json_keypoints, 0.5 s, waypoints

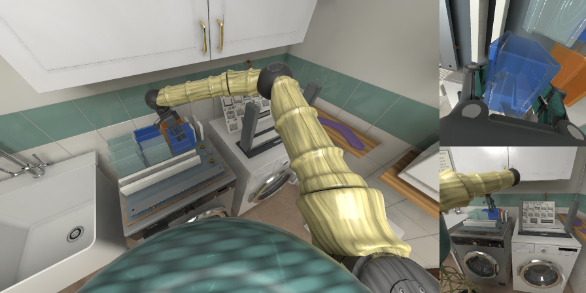R 757 131 1031, 9 -22 -97, 93 38 0, 80. Base. Head -8 48. Camera 128 -11 1592, 66 -9 -75, -14 -99 0
{"arm": {"points": [745.7, 157.9, 1147.9, 710.8, 112.2, 1031.3, 803.1, 150.0, 1031.6]}, "base": [0.0, 0.0, 0.000], "head": [-0.141, 0.841]}

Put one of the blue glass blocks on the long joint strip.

{"arm": {"points": [672.0, 69.6, 1175.0, 644.6, 25.5, 1057.8, 727.4, 60.5, 1059.8]}, "head": [-0.141, 0.840]}
